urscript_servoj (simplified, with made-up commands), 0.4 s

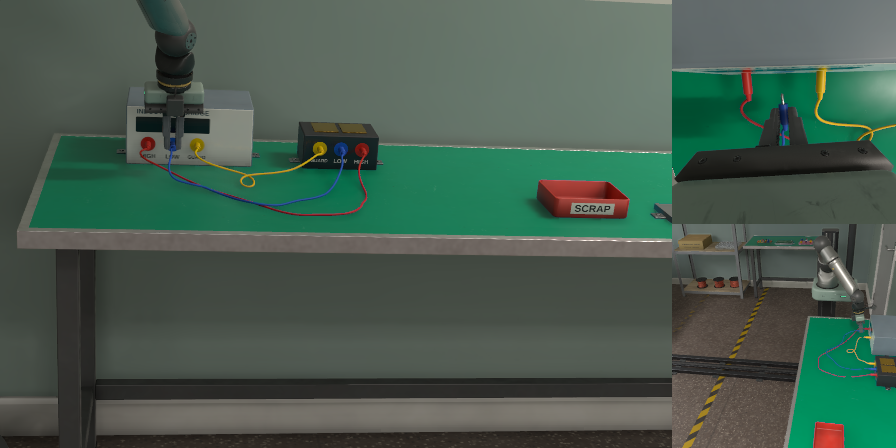R joints 11 51 43 107 -39 34 -42, 504 225 65, -1 20 -98, 100 7 0, 11. Torso joints 522. Base. Camera 511 -1925 666, 14 93 -33, 99 -13 7
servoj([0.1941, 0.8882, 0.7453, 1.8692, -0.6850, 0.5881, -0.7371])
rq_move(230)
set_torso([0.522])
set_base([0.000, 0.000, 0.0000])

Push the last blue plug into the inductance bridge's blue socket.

servoj([0.1389, 0.9073, 0.7068, 1.8528, -0.6829, 0.5507, -0.6568])
rq_move(255)
set_base([0.000, 0.000, -0.0001])
